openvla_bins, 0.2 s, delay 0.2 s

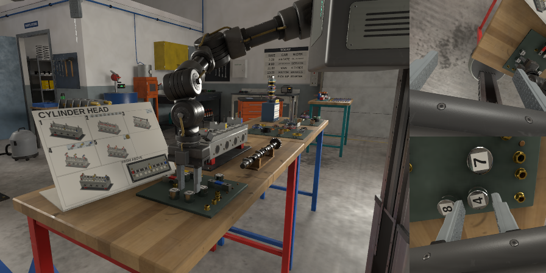R -44 142 760, 0 98 21, 89 9 -45, 40. L -261 -225 448, 0 98 21, 28 -20 94, 110. Base. Camera 343, 0 -98 -21

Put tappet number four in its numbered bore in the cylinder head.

128 131 129 128 128 128 93 128 128 128 128 128 128 255 128 128 128
